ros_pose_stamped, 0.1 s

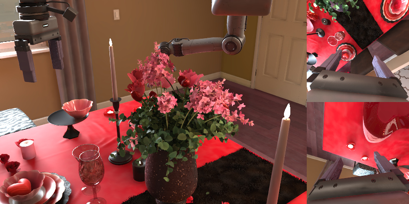R 474 -383 242, 38 -10 -92, -2 99 -11, 94. L 421 533 589, 0 0 -100, 0 100 0, 94. Base. Camera -58 1085 791, 31 -86 -40, -94 -33 -3
right_pose: {position: {x: 0.4742, y: -0.3826, z: 0.2423}, orientation: {x: -0.022, y: 0.980, z: -0.054, w: 0.190}}
right_gripper: {position: 0.0940}
left_pose: {position: {x: 0.4215, y: 0.5327, z: 0.5889}, orientation: {x: 0.000, y: 1.000, z: -0.001, w: 0.001}}
left_gripper: {position: 0.0940}
base: {forward: 0.0000, left: 0.0000, turn_left: 0.000}

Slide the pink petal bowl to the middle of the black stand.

right_pose: {position: {x: 0.4732, y: -0.3825, z: 0.2422}, orientation: {x: -0.022, y: 0.980, z: -0.054, w: 0.190}}
left_pose: {position: {x: 0.4210, y: 0.5327, z: 0.5888}, orientation: {x: 0.000, y: 1.000, z: 0.000, w: 0.000}}
base: {forward: 0.0361, left: 0.0048, turn_left: 0.117}
